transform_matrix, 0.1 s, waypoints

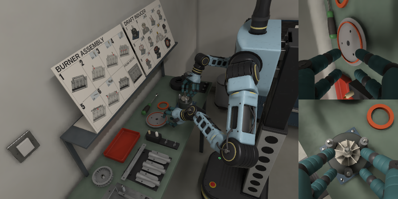R 372 -46 100, 27 42 -87, 84 -54 0, 37, tips 19 -27 131, 19 26 131, -19 26 131, -19 -27 132. L 410 188 88, 79 -23 -57, -55 15 -82, 20, tips 19 18 131, 19 -18 131, -19 -18 131, -19 18 131. Base. Camera 49 920 876, 42 -66 -62, -89 -44 -13
right matrix: 0.468 0.841 0.271 0.372 0.731 -0.541 0.416 -0.046 0.497 0.003 -0.868 0.100; gripper: 0.037; thumb: 0.019 -0.027 0.131; index: 0.019 0.026 0.131; middle: -0.019 0.026 0.131; ring: -0.019 -0.027 0.132
left matrix: -0.275 -0.554 0.786 0.410 -0.962 0.154 -0.228 0.188 0.005 -0.818 -0.575 0.088; gripper: 0.020; thumb: 0.019 0.018 0.131; index: 0.019 -0.018 0.131; middle: -0.019 -0.018 0.131; ring: -0.019 0.018 0.131
base: 0.000 0.000 0.000

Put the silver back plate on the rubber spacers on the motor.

right matrix: 0.547 0.801 0.244 0.383 0.733 -0.599 0.322 -0.036 0.404 0.003 -0.915 0.158; gripper: 0.111; thumb: 0.019 -0.065 0.132; index: 0.019 0.066 0.131; middle: -0.019 0.065 0.131; ring: -0.019 -0.066 0.132
left matrix: -0.272 -0.555 0.786 0.415 -0.962 0.146 -0.230 0.184 0.013 -0.819 -0.574 0.049
base: 0.000 -0.001 -0.001
